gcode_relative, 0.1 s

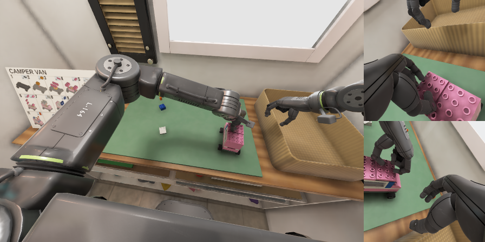R 473 -298 183, 1 0 -100, 76 65 0, 44, tips 12 11 105, 20 67 106, 6 67 105, -9 34 55, -18 33 50. L 459 -175 121, -11 -18 -98, -83 56 -1, 13, tips 14 -21 91, 14 -57 92, 6 -36 63, -8 -34 56, -18 -33 50. Base. Head 8 51. Camera 128 9 538, 62 9 -78, 15 -99 0

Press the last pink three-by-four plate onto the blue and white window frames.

T1 G91 G1 X0.0 Y0.0 Z0.0 A0.0 B0.0 C0.0 S43.7
T2 G91 G1 X-0.7 Y0.1 Z-3.7 A0.1 B0.1 C0.3 S13.3
